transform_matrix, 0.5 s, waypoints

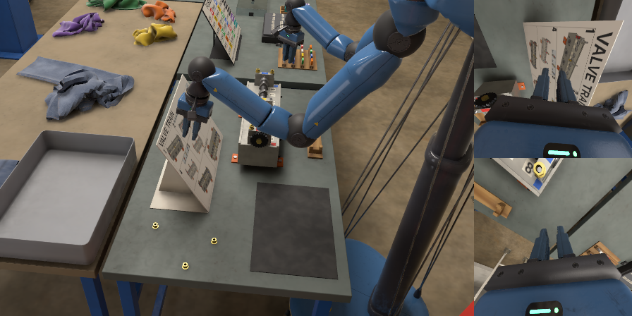R 572 -347 208, 1 0 -100, 97 -26 1, 19. L 576 351 248, 17 5 -98, 95 26 18, 19. Base. Camera -83 1254 1057, 37 -68 -63, -86 -50 4
right matrix: 0.257 0.966 0.014 0.572 0.967 -0.257 -0.004 -0.347 0.000 0.015 -1.000 0.208; gripper: 0.019
left matrix: -0.262 0.950 0.171 0.576 0.965 0.258 0.045 0.351 -0.001 0.177 -0.984 0.248; gripper: 0.019
base: 0.000 0.000 0.000

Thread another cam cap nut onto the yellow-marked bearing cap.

right matrix: 0.257 0.966 0.014 0.572 0.967 -0.257 -0.002 -0.348 0.002 0.015 -1.000 0.208
left matrix: -0.689 0.713 0.126 0.527 0.722 0.691 0.039 0.391 -0.059 0.118 -0.991 0.206; gripper: 0.028
